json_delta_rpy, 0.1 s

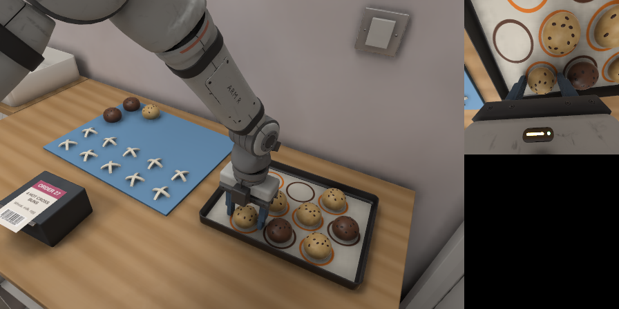R 599 -178 20, 0 0 -100, 0 -100 0, 64. Base. Camera 182 -363 558, 68 37 -63, 50 -86 4

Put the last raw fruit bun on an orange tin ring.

{"arm": {"position": {"x": 0.1, "y": -0.1, "z": 6.3}}}
